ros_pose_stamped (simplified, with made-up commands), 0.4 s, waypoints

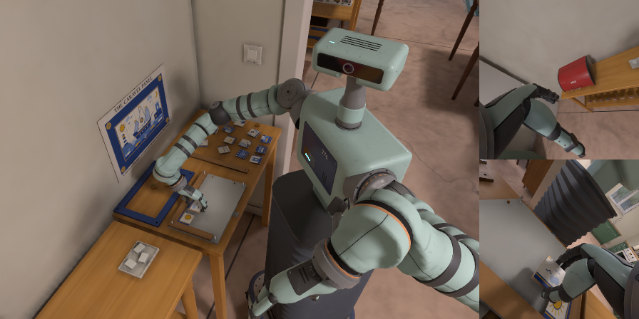R 410 -230 49, 0 0 -100, -77 64 0, 45, tips 12 10 104, 18 67 105, 3 67 105. L 378 415 575, 0 0 -100, -100 0 0, 81, tips 13 10 103, 18 -89 104, 3 -90 105. Base. Camera 511 601 1092, -23 -68 -70, -95 31 0
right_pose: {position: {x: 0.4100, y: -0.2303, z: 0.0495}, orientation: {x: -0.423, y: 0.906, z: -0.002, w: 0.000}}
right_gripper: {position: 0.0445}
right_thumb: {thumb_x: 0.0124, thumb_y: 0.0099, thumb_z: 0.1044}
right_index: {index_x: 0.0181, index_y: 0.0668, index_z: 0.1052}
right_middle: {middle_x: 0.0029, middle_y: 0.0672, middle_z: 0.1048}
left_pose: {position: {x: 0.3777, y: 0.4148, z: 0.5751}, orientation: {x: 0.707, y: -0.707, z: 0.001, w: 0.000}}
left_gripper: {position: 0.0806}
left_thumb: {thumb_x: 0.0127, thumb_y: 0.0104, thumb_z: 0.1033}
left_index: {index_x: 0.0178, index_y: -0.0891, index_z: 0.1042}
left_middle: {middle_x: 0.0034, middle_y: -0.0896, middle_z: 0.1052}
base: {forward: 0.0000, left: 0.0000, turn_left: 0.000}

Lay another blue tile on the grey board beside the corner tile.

right_pose: {position: {x: 0.4110, y: -0.2296, z: 0.0280}, orientation: {x: -0.423, y: 0.906, z: -0.002, w: 0.000}}
right_gripper: {position: 0.0298}
right_thumb: {thumb_x: 0.0136, thumb_y: 0.0312, thumb_z: 0.1006}
right_index: {index_x: 0.0176, index_y: 0.0526, index_z: 0.1024}
right_middle: {middle_x: 0.0031, middle_y: 0.0592, middle_z: 0.1030}
left_pose: {position: {x: 0.3776, y: 0.4146, z: 0.5751}, orientation: {x: 0.707, y: -0.707, z: 0.001, w: 0.000}}
base: {forward: -0.0001, left: 0.0000, turn_left: 0.000}
